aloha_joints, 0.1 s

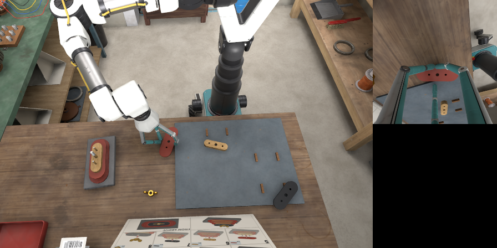R joints 86 85 -96 110 -88 73 76, 412 -360 20, 1 16 -99, -62 78 12, 38, tips 0 -7 199, 6 4 199, -54 31 199. Torso joints 306. Base. Camera 800 -266 822, -49 1 -87, 8 100 -3
[1.504, 1.476, -1.673, 1.917, -1.530, 1.276, 1.319, 0.22, 0.000, -0.007, 0.199, 0.006, 0.004, 0.199, -0.054, 0.031, 0.199, 0.306, 0.000, 0.000, 0.000]

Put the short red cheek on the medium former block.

[1.493, 1.473, -1.678, 1.912, -1.536, 1.261, 1.317, 0.21, 0.000, -0.006, 0.199, 0.006, 0.003, 0.199, -0.054, 0.031, 0.199, 0.306, 0.000, 0.000, 0.000]
